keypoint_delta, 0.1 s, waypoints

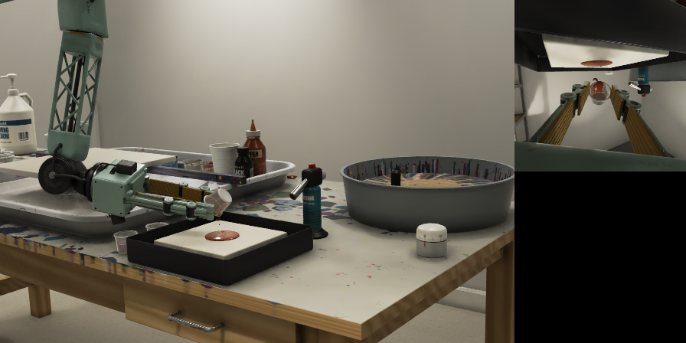R -119 343 1491, 96 17 -23, 26 -18 95, 51. Base. Camera 1236, -1 18 98, 100 4 0

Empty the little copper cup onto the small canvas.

R497508500504482502501486495 B500500500
